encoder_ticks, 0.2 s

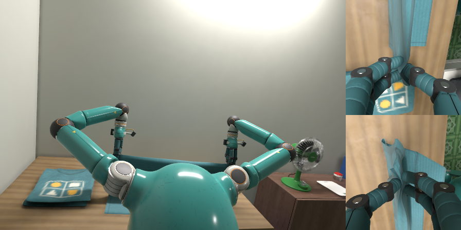R joints 160 104 -107 112 124 -112 -135, 365 -358 227, -21 1 -98, -98 5 21, 1, tips 0 -11 146, 12 6 146, -12 7 147. L joints 137 86 -79 110 -53 108 -123, 397 251 228, -21 1 -98, -98 6 21, 0, tips 0 6 146, 12 -7 147, -12 -7 146. Torso joints 355. Base. Camera -681 251 669, 96 -23 -18, -21 -97 14
3872,3226,834,3323,3456,777,515,1,0,-11,146,12,6,146,-12,7,147,3611,3027,1146,3304,1447,3280,644,0,0,6,146,12,-7,147,-12,-7,146,355,0,0,2048

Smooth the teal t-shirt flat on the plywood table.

3821,3205,838,3301,3442,804,492,0,0,13,133,12,-12,138,-12,-11,138,3604,3007,1110,3278,1428,3261,616,0,0,-17,132,12,12,137,-12,10,138,356,0,0,2048
